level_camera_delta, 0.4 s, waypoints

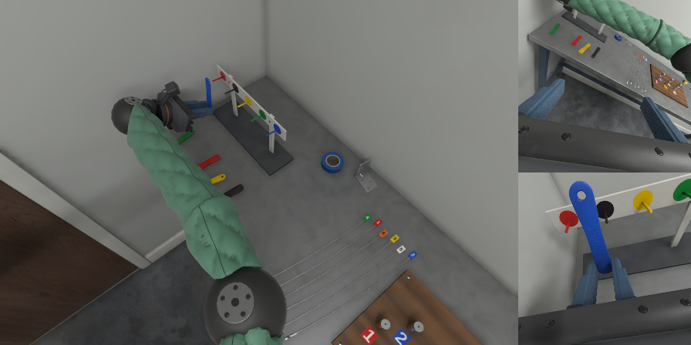R -163 651 576, 68 49 54, 62 0 -78, 21. L -463 493 73, 73 46 51, 67 -28 -69, 110. Camera 773, -2 87 49, 100 2 0

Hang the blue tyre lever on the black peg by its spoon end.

R522548500500500500479 L500500501500500500500
